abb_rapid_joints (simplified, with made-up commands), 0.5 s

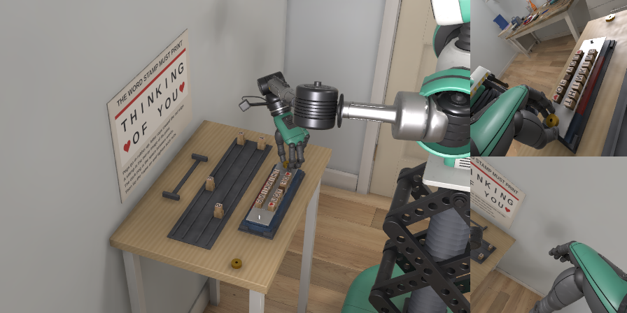R joints -2 138 40 109 118 -67 47, 442 -179 1278, 0 0 -100, 100 0 0, 96, tips 15 -12 123, 21 106 124, 4 106 125, -13 107 122, -28 104 102. L joints 97 17 -113 77 112 -105 -157, 428 112 891, -2 2 -100, 82 -57 -3, 23, tips 15 -28 125, 24 -65 125, 6 -65 125, -10 -43 56, -22 -42 51. Torso joints 279. Base. Camera 45 1426 1939, 30 -74 -60, -92 -38 0
T_ROB_R: MoveAbsJ [-1.9,138.0,40.5,109.3,118.0,-67.5,47.0], v10, fine, tool0;
T_ROB_R: g_MoveTo 96.0;
T_ROB_R: Set_thumb [15.0,-12.0,123.1];
T_ROB_R: Set_index [21.1,105.6,124.2];
T_ROB_R: Set_middle [4.0,106.3,125.3];
T_ROB_R: Set_ring [-12.5,106.7,121.6];
T_ROB_R: Set_little [-28.1,104.4,102.2];
T_ROB_L: MoveAbsJ [97.3,17.2,-113.0,77.1,112.0,-104.8,-157.5], v10, fine, tool0;
T_ROB_L: g_MoveTo 22.9;
T_ROB_L: Set_thumb [15.1,-27.5,124.6];
T_ROB_L: Set_index [23.7,-65.5,124.9];
T_ROB_L: Set_middle [5.6,-65.5,125.4];
T_ROB_L: Set_ring [-9.8,-42.9,55.8];
T_ROB_L: Set_little [-22.0,-42.1,50.9];
Set_torso [278.7];
Set_base [0.0,0.0,0.0];

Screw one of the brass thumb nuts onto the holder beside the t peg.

T_ROB_R: MoveAbsJ [-1.8,138.0,40.5,109.3,118.0,-67.6,47.0], v10, fine, tool0;
T_ROB_L: MoveAbsJ [96.1,33.5,-109.4,80.8,131.4,-84.1,-111.5], v150, fine, tool0;
T_ROB_L: g_MoveTo 29.3;
T_ROB_L: Set_thumb [15.1,-24.6,123.6];
T_ROB_L: Set_index [23.7,-68.7,124.9];
T_ROB_L: Set_middle [5.6,-69.6,125.4];
T_ROB_L: Set_ring [-9.8,-41.9,59.8];
T_ROB_L: Set_little [-22.0,-41.1,53.9];
Set_torso [277.7];
Set_base [-0.2,0.0,0.0];
